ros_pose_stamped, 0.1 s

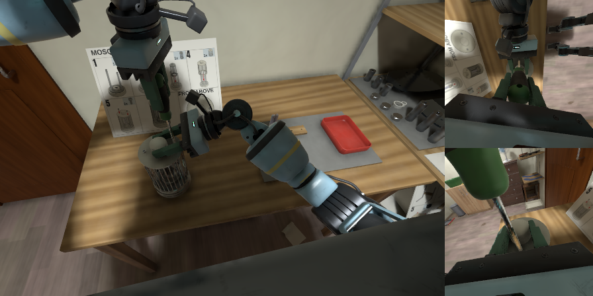R 512 75 946, 1 95 -31, 100 -2 -1, 40. L 510 36 1088, 1 -1 -100, -94 33 -1, 33. Base. Head -12 52. Camera 172 -15 1338, 60 -13 -79, -21 -98 0
right_pose: {position: {x: 0.5115, y: 0.0748, z: 0.9456}, orientation: {x: -0.579, y: -0.564, z: -0.417, w: 0.416}}
right_gripper: {position: 0.0402}
left_pose: {position: {x: 0.5099, y: 0.0359, z: 1.0884}, orientation: {x: -0.577, y: 0.817, z: -0.005, w: 0.001}}
left_gripper: {position: 0.0325}
base: {forward: 0.0000, left: 0.0000, turn_left: 0.000}
head: {pan: -0.209, tilt: 0.909}

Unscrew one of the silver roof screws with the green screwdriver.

right_pose: {position: {x: 0.5113, y: 0.0748, z: 0.9458}, orientation: {x: -0.578, y: -0.564, z: -0.417, w: 0.416}}
right_gripper: {position: 0.0012}
left_pose: {position: {x: 0.5077, y: 0.0353, z: 1.0864}, orientation: {x: -0.754, y: 0.657, z: -0.005, w: 0.002}}
left_gripper: {position: 0.0002}
base: {forward: -0.0001, left: -0.0001, turn_left: 0.000}
